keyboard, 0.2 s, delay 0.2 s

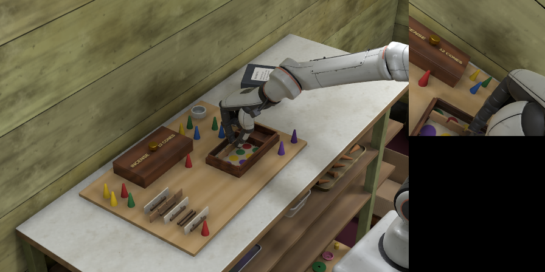R 66 1127 1516, -6 100 4, -74 -7 67, 0, tips 22 55 177, 24 75 178, 9 63 92, -14 60 81, -31 59 74. Camera 1182, -1 59 81, 100 2 0

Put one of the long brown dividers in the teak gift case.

> a1 f1
